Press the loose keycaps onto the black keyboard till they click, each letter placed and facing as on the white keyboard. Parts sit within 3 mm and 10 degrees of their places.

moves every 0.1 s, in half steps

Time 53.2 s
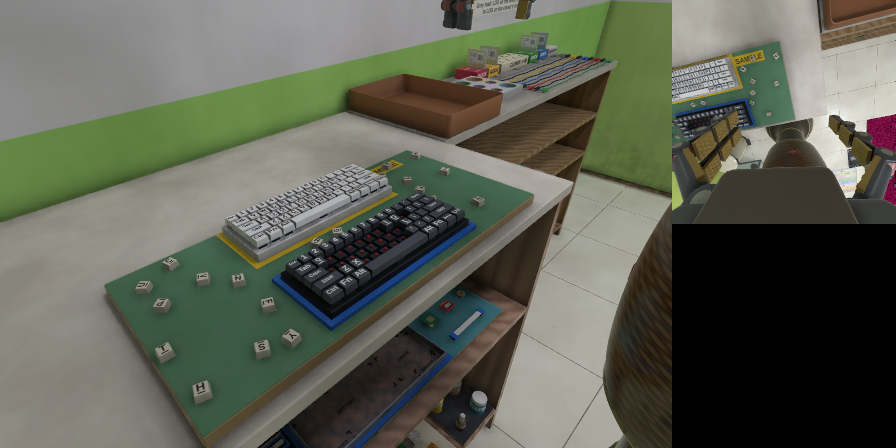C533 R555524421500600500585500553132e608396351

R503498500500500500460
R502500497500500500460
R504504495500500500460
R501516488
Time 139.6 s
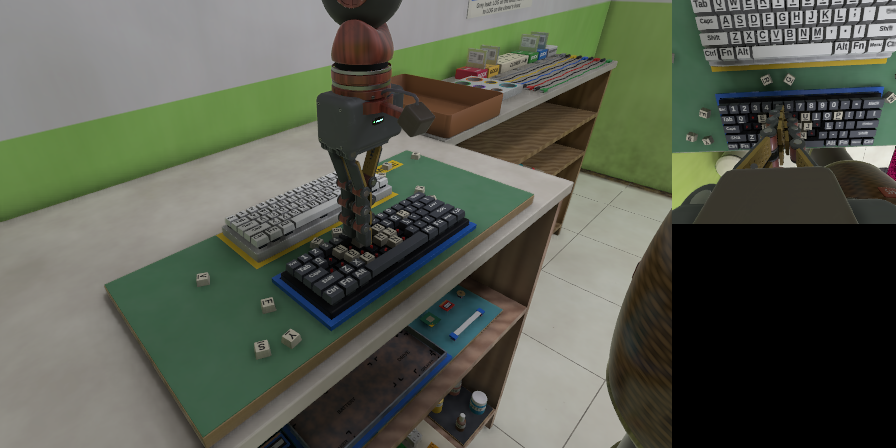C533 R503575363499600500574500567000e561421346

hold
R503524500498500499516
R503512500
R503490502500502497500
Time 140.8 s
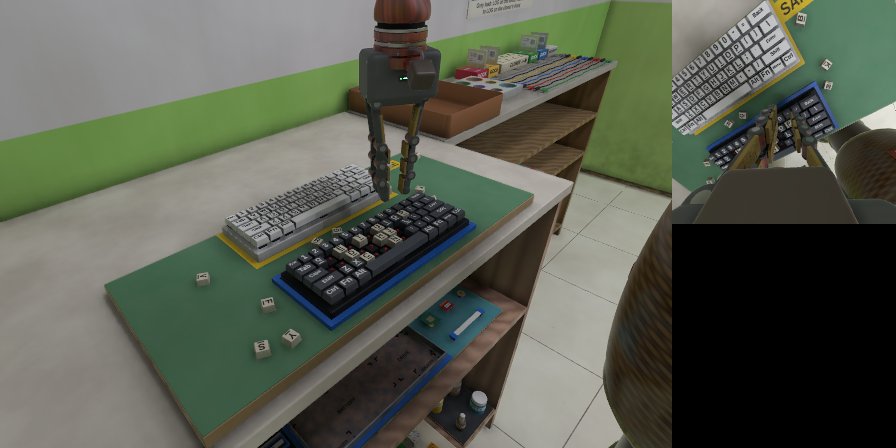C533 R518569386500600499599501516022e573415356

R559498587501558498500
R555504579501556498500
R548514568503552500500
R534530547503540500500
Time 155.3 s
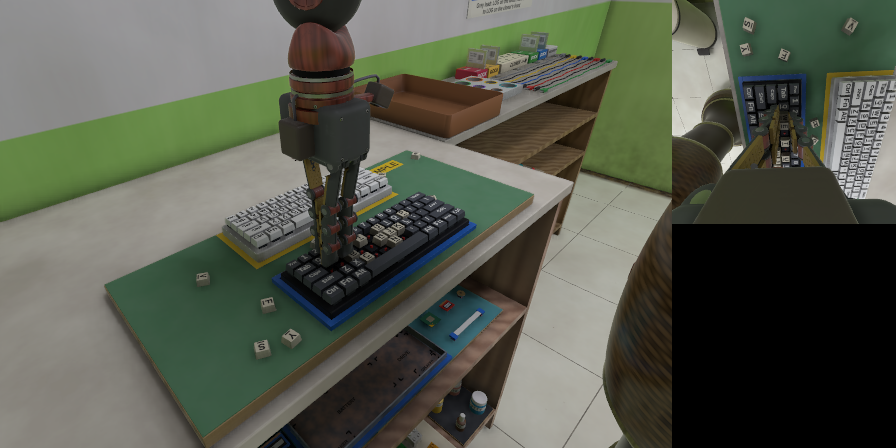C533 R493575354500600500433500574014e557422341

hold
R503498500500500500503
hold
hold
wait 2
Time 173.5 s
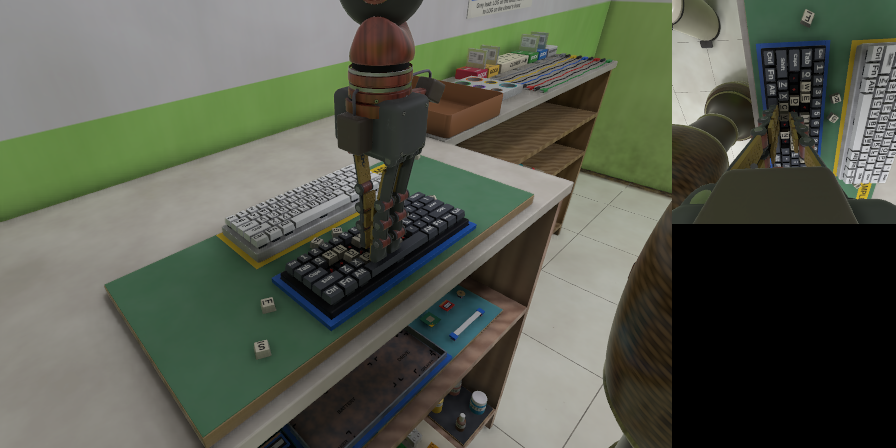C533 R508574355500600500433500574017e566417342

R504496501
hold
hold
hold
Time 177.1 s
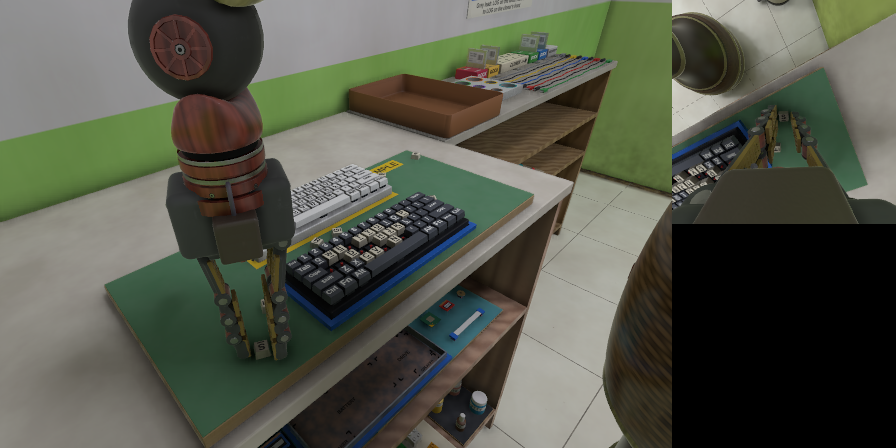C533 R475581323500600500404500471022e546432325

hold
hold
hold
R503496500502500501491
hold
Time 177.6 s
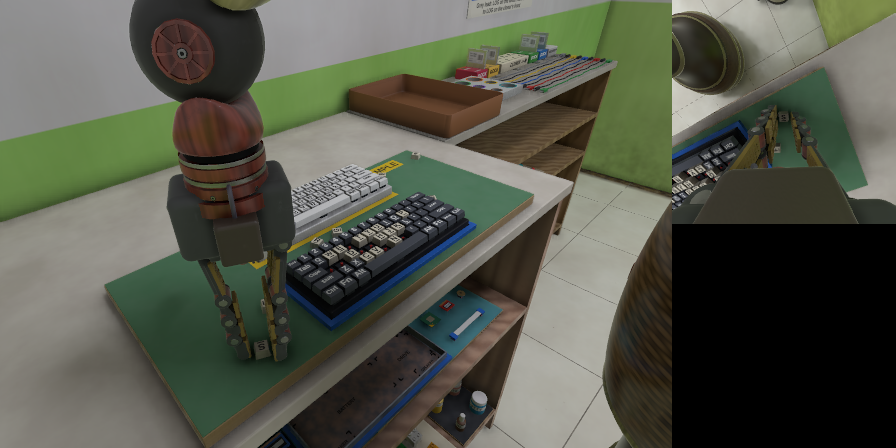C533 R475581323500600500404500471022e546432325

R504498498500500500500
hold
R503496500
hold
hold
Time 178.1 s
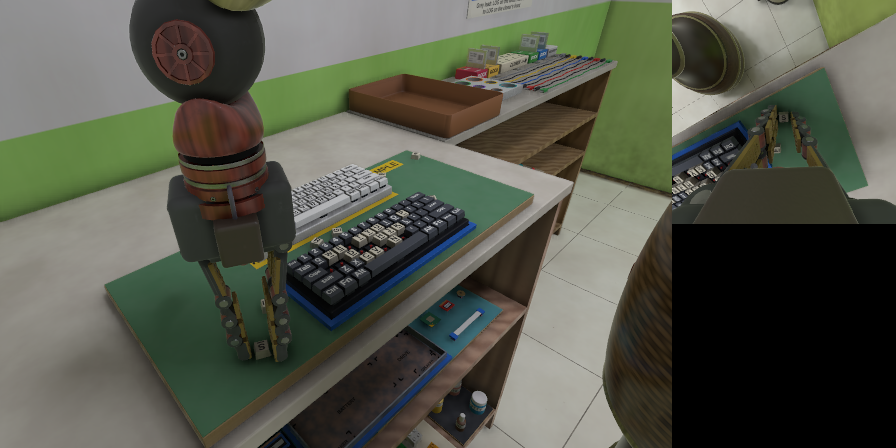C533 R475581323500600500404500471022e546432325

hold
hold
hold
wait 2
R504488501500502500500
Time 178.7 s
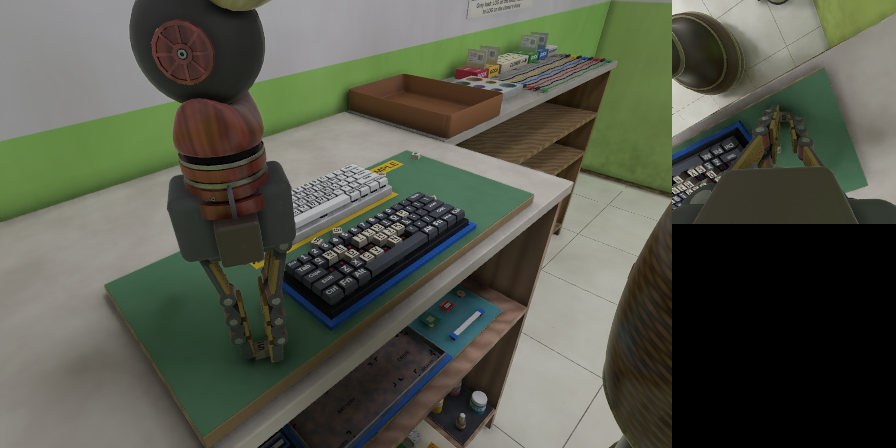C533 R475581323500600500404500471014e546432325

R505476504500510500500
R508456509500530500500
R515442514500550500500
R520450523500570500500
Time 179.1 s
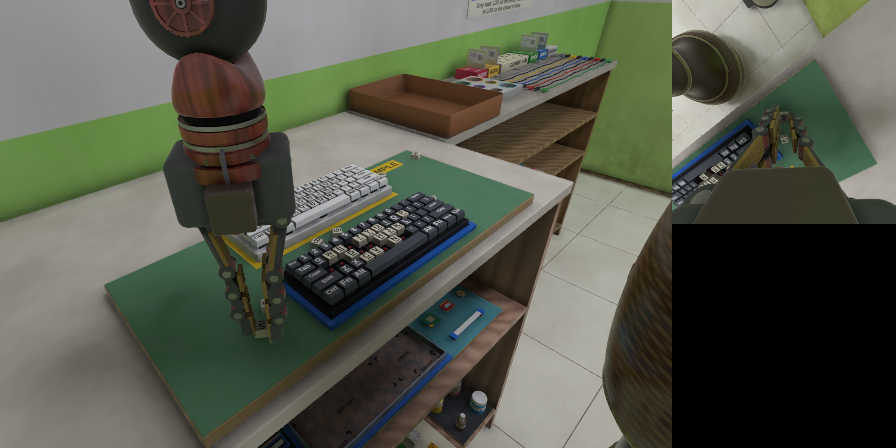C533 R477573325500600500400500493014e550427326

R525468530500584500500
R527484534500588500500
R528494535500588500500
R528498535500588500500
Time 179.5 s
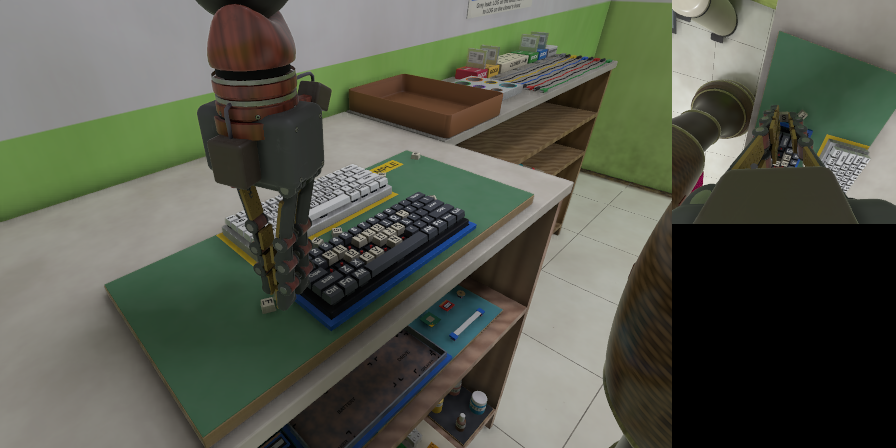C533 R482569332499600500416500555014e555422330

R530498533501588498500
R528496532501588498500
R530496533500588500500
R528496535500588500500
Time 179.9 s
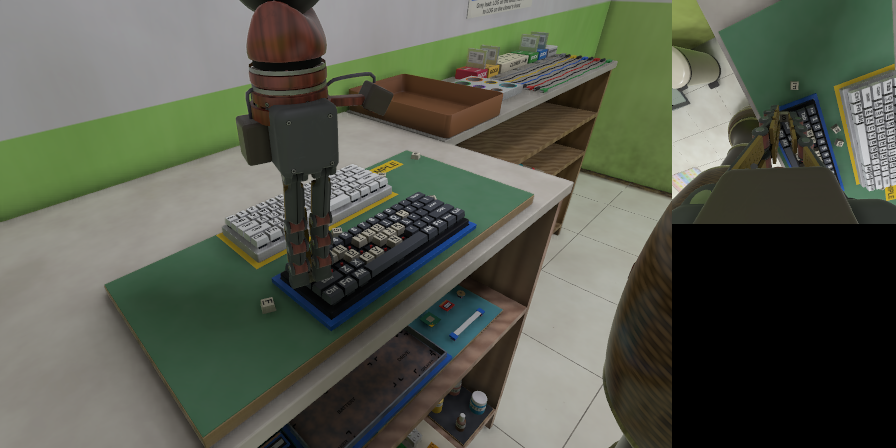C533 R487570338500600500461500592014e558421333

R528496535500590500500
R527496534500590500500
R528496532500588500500
R527496531501584498500
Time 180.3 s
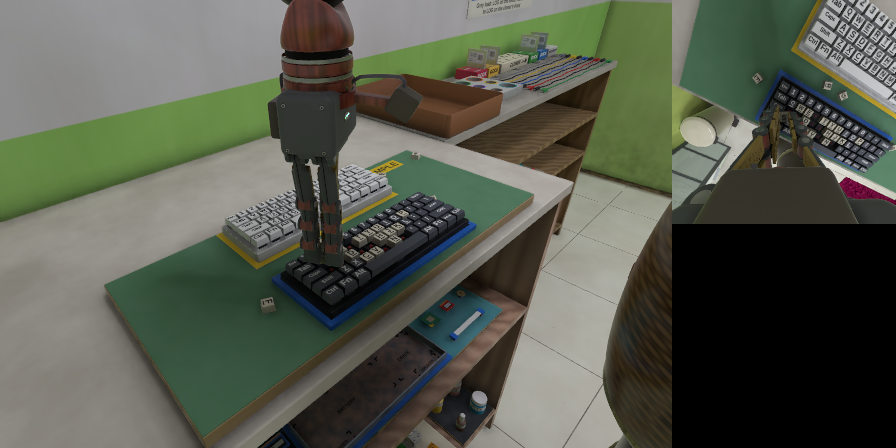C533 R493569346499600500527500596014e561419337

R522498527501578498500
R516506518500560500500
R511512509500538500500
R508514503500518500500
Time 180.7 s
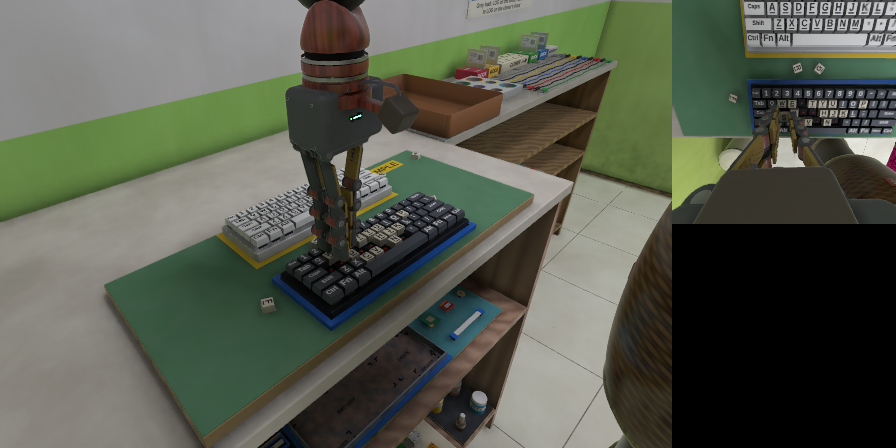C533 R497571351500600500571500570014e562419340

R504512501
R503510500
R503508500
R503504500
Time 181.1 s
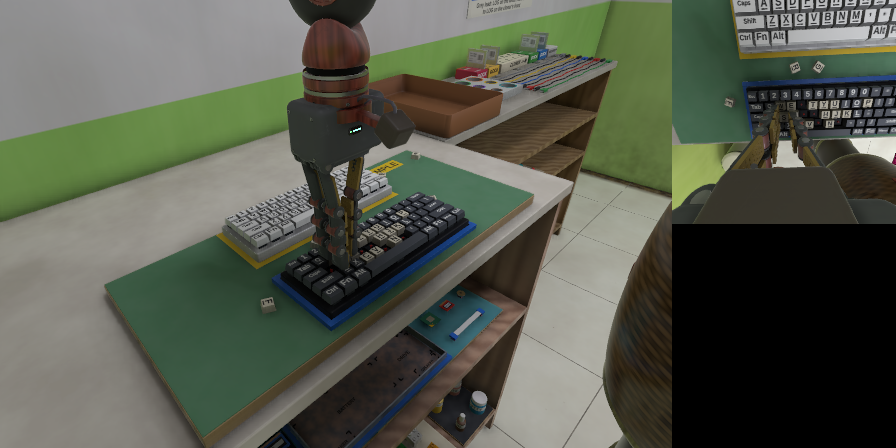C533 R497574352500600500574500567014e560421340

R501502498
hold
hold
R503498500
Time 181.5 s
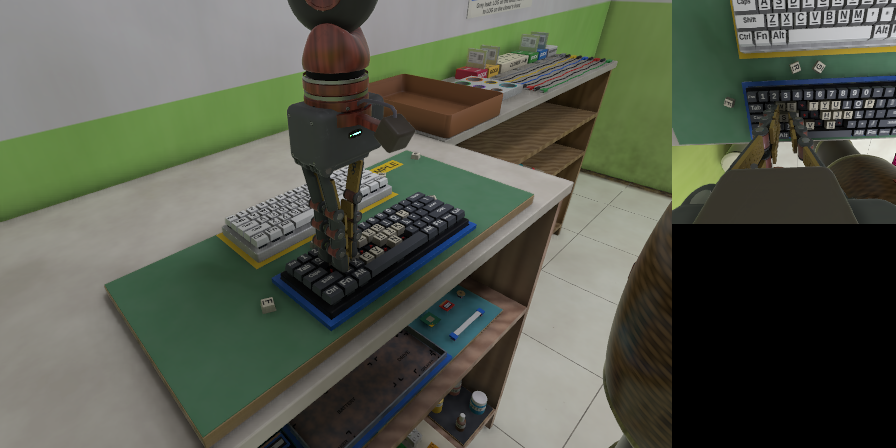C533 R497575352500600500574500567014e560421340

hold
hold
hold
R503498500500500500503
hold
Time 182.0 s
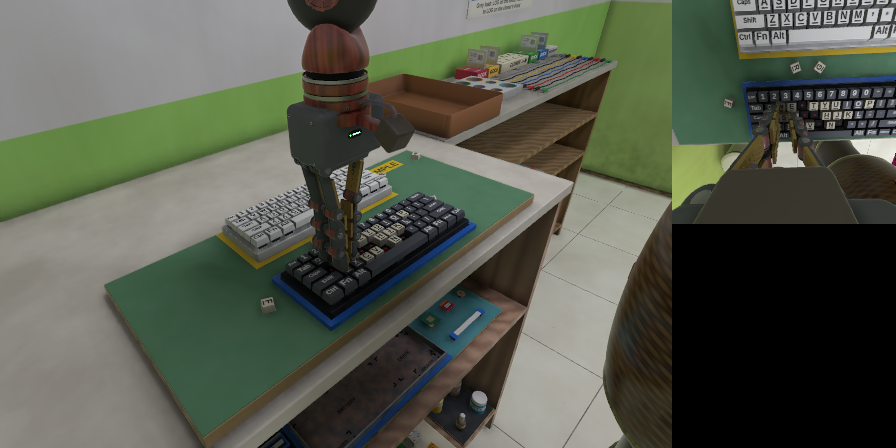C533 R497575352500600500574500567014e560421340

hold
Re486496502
hold
hold
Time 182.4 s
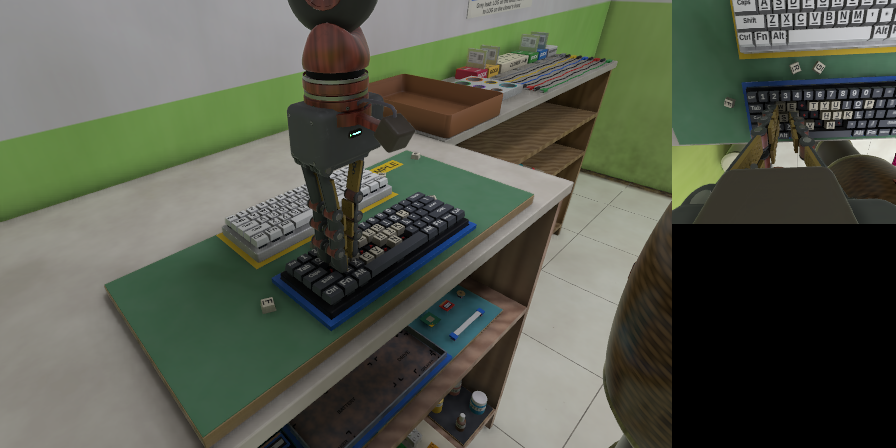C533 R497575352500600500574500567017e559421340

hold
hold
R504494498500500500483
R504492498
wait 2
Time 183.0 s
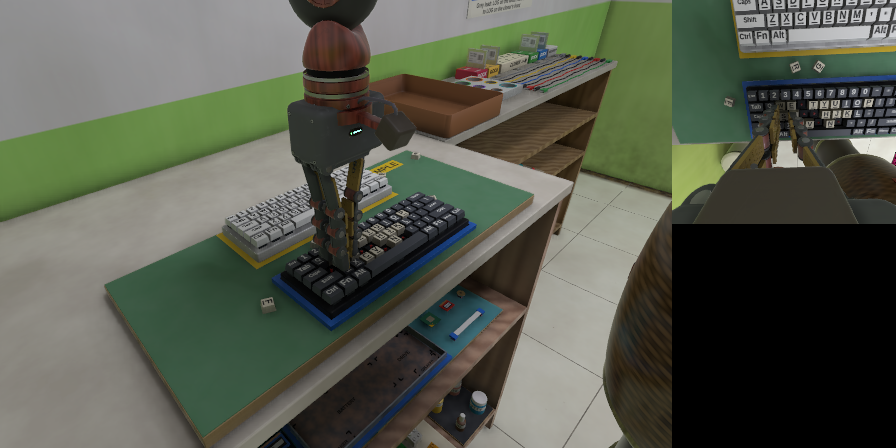C533 R497574352500600500574500567011e559420340

hold
hold
hold
hold
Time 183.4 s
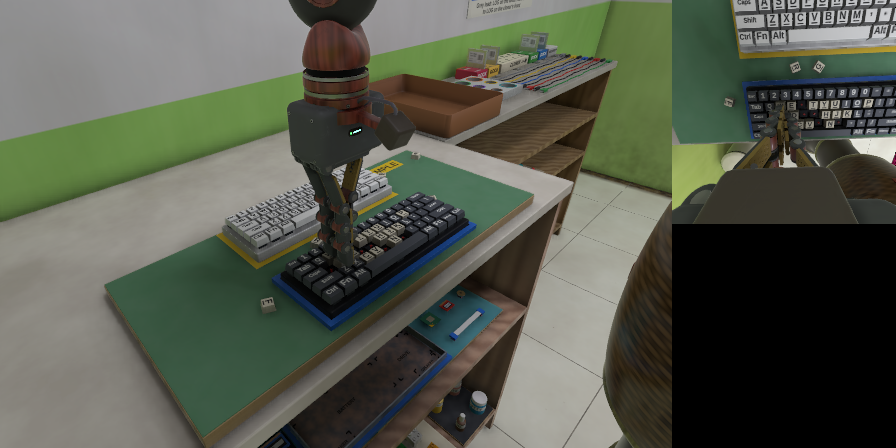C533 R497574352500600500574500567000e559420340

hold
R503508500
R503520500
R503524500
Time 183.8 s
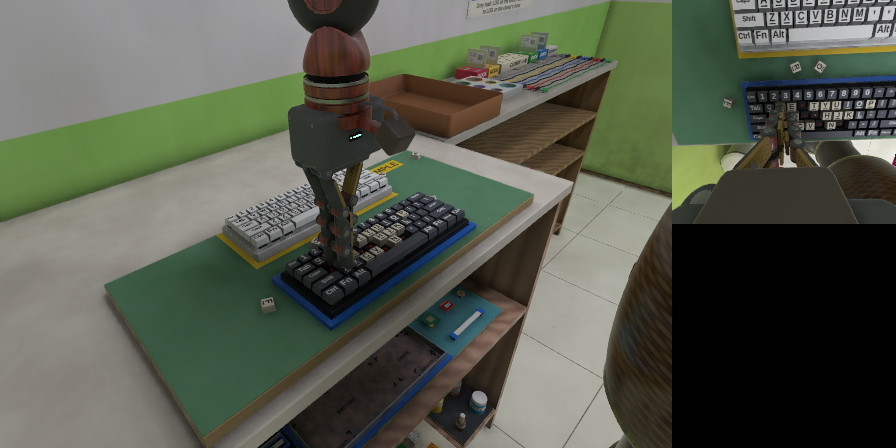C533 R497575352500600500574500567000e559421340

R503530500
R503532500
hold
R503534500
hold
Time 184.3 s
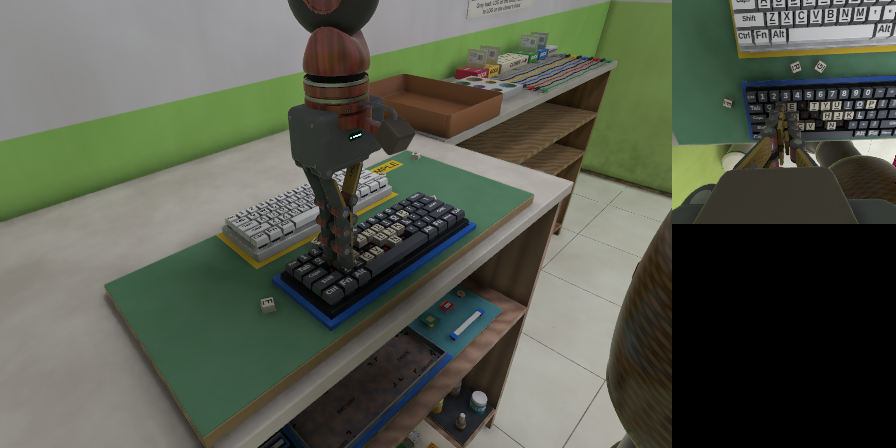C533 R497575352500600499574501567000e557422341

hold
R503524500503500500516
R503512500
R503490500502500501500
R501466498500496503500
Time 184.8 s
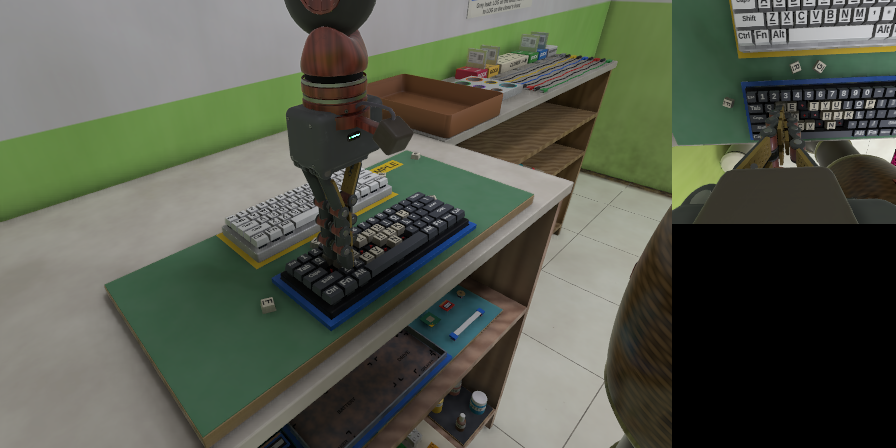C533 R496575352501600500574500567000e558421340

R495460493500482503500
R485468486502462501500
R467484477500440500500
R448492469500426500500
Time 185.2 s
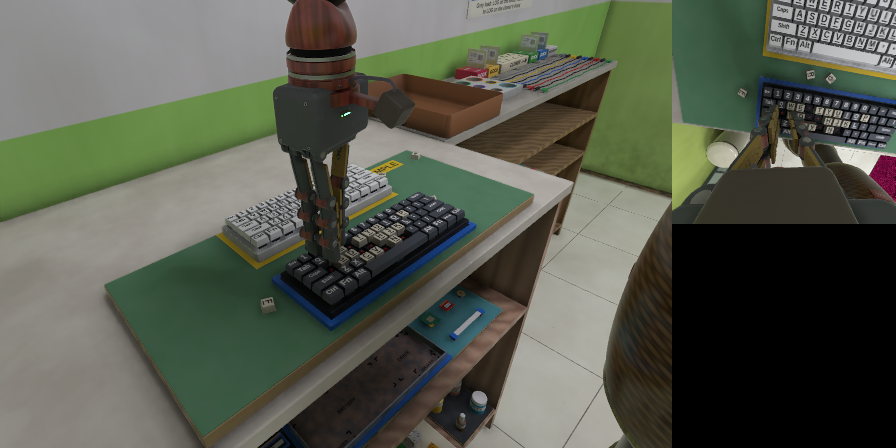C533 R492569349500600500553500585021e559419338

R439498465500418500500
R439498465500416500500
R447502467500422500500
R460512474500432503500
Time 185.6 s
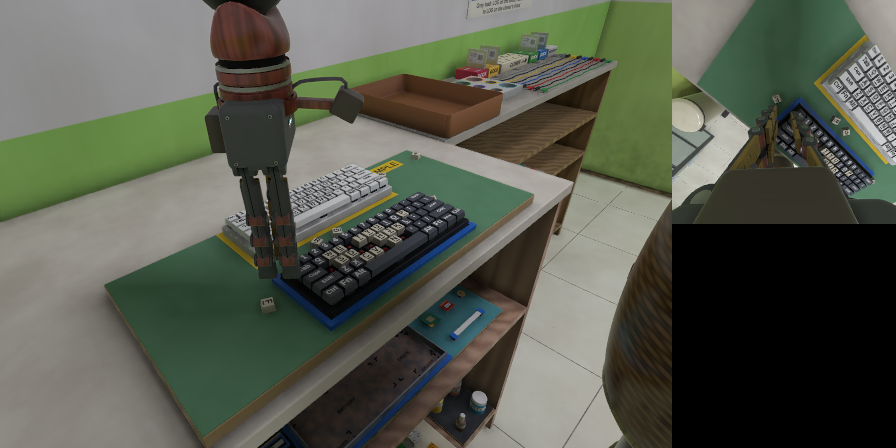C533 R479570341501600500494500600022e552424334

R475528483500452503500
R489538491499474502500
R497534498
R503524500
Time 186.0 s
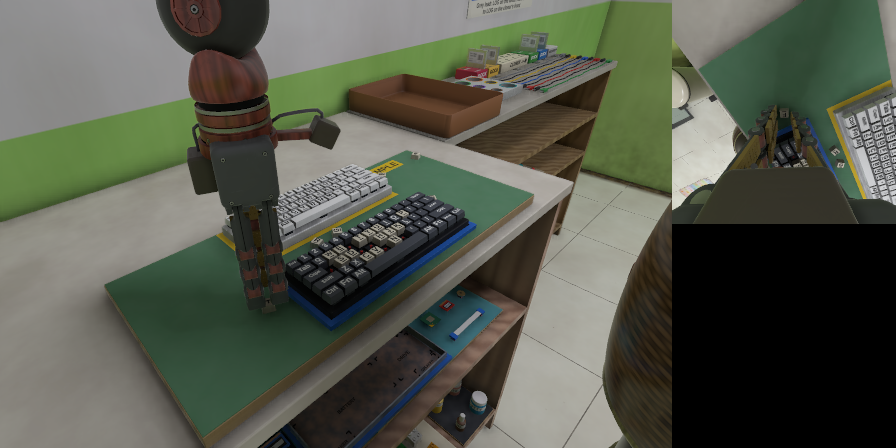C533 R475578339501600500471500596022e546430334

R503512500
R503508500
R503504500
R503504500
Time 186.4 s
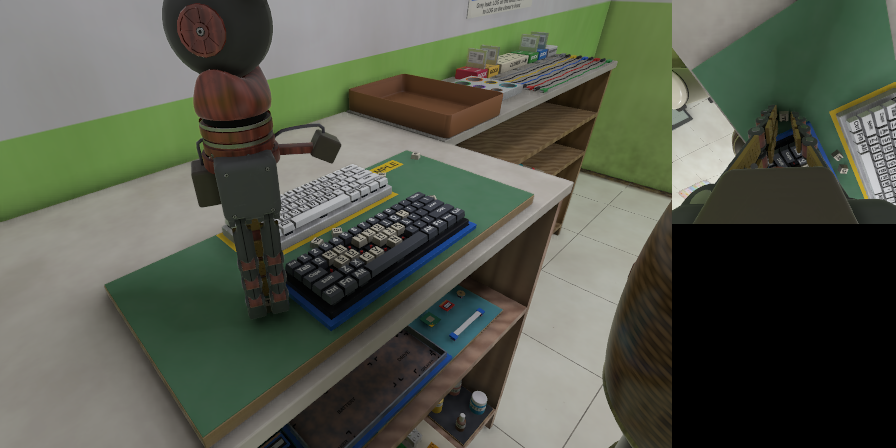C533 R475581339500600500471500596022e545432334

R503500500
hold
hold
R503496500500500500491
hold
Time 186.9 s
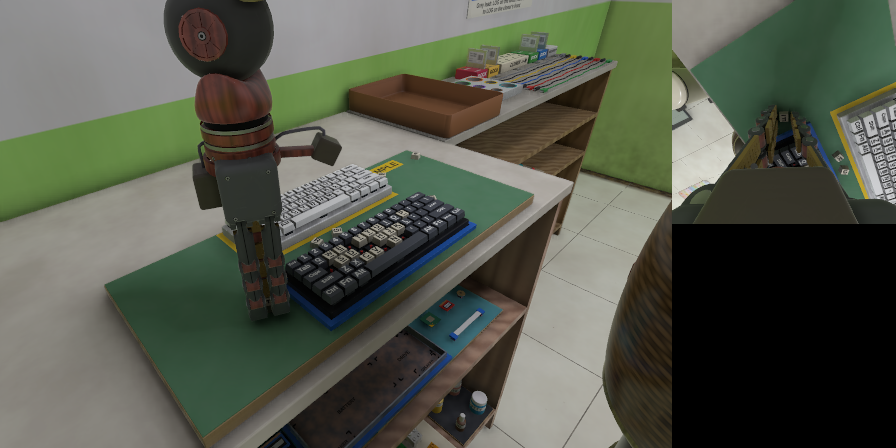C533 R475581339500600500471500596022e545432334

hold
hold
hold
hold
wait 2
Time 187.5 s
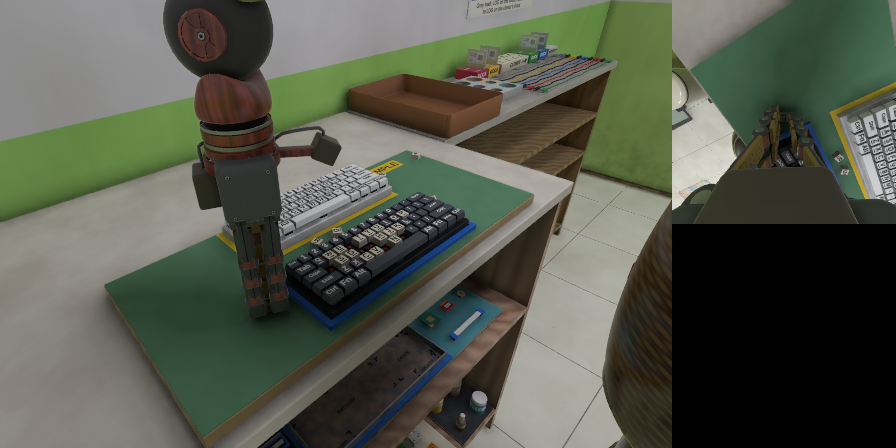C533 R475581339500600500471500596014e545432334

R503488500500496500500
R506476502502490501500
R515456507502472501500
R526442513500450500500
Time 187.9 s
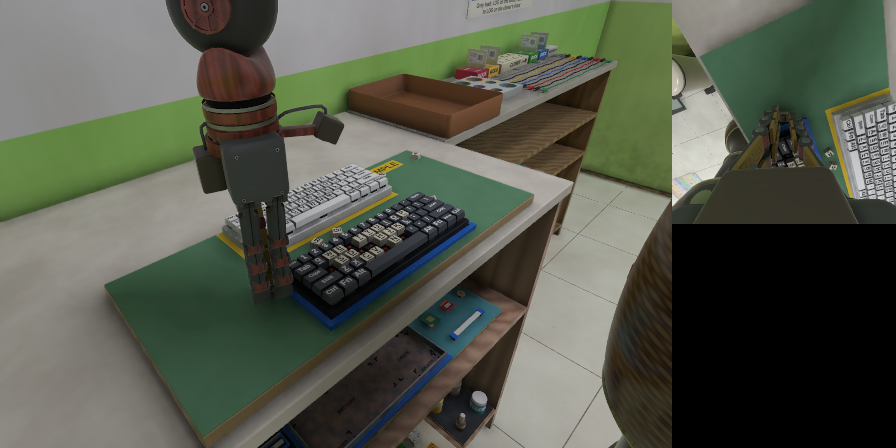C533 R476577340500600500461499592014e548429334

R537448521500430500500
R545468527500418500500
R549486528500414500500
R547494527501412498500
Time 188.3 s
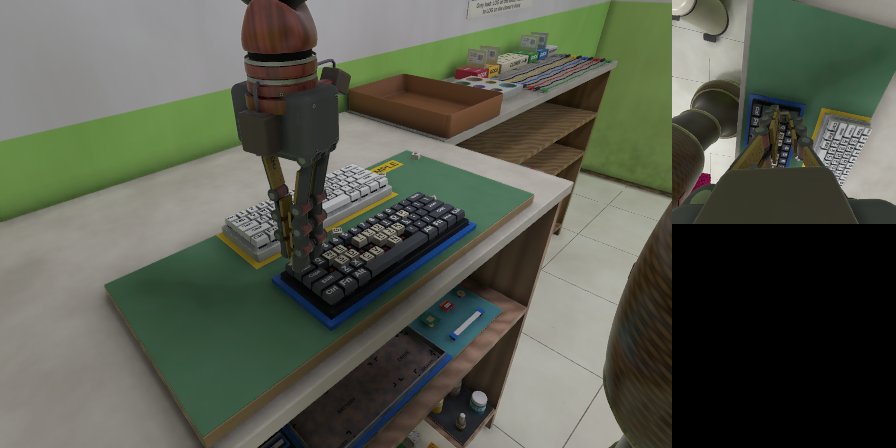C533 R484569345499600500417499555014e556421336

R549498528501412498500
R551498529500412500500
R552498531500412500500
R551496529501412498500
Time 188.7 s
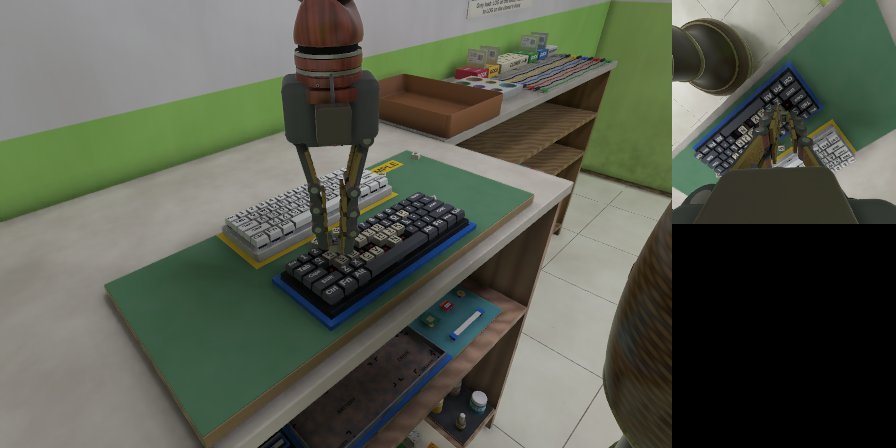C533 R495569352499600499400499492014e562418340

R546496526501414498500
R538498522500420500500
R529506515502440501500
R517512508502464501500
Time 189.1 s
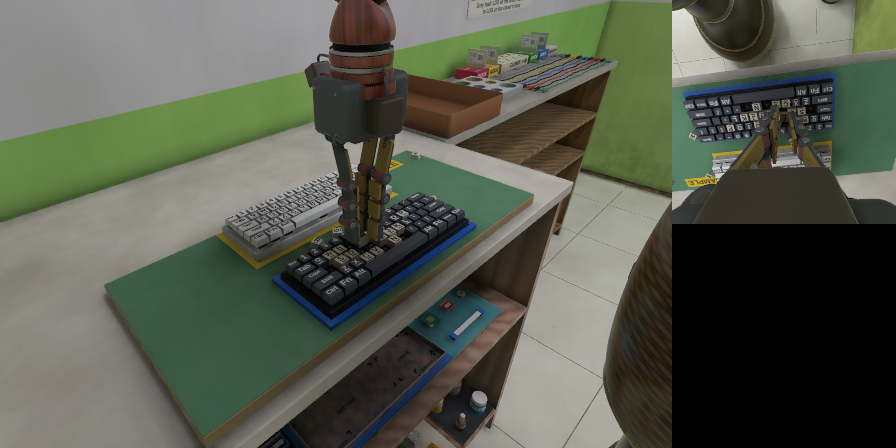C533 R503570357499600500421499439014e565416342

R508514503501482498500
R504512501
R503510500
R503506500
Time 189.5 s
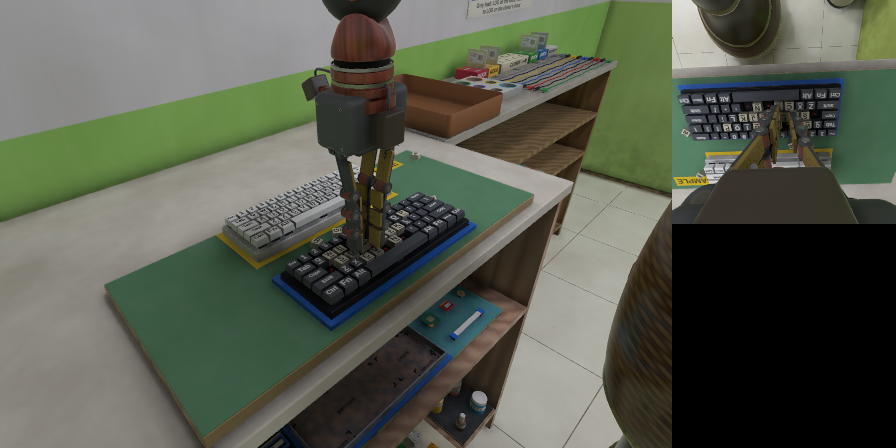C533 R504574357500600500426500433014e563418343

R503504500
R503502500
R503500500
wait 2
R503498500500500500503
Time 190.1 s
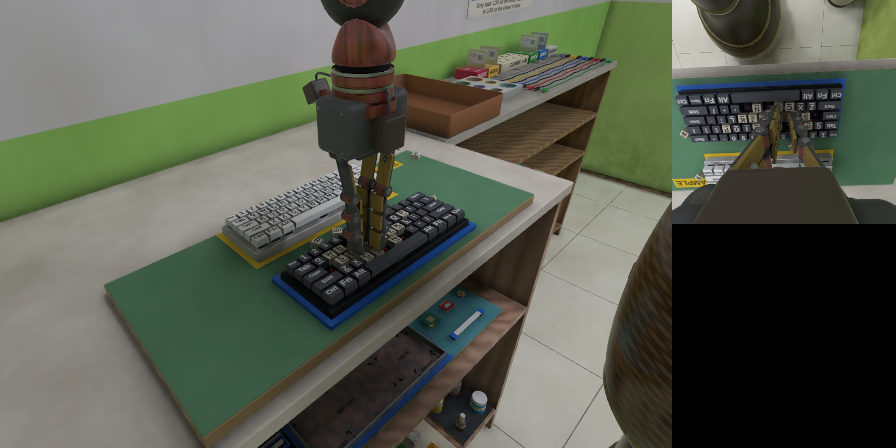C533 R504575358500600500426500433014e563419343

hold
hold
hold
hold
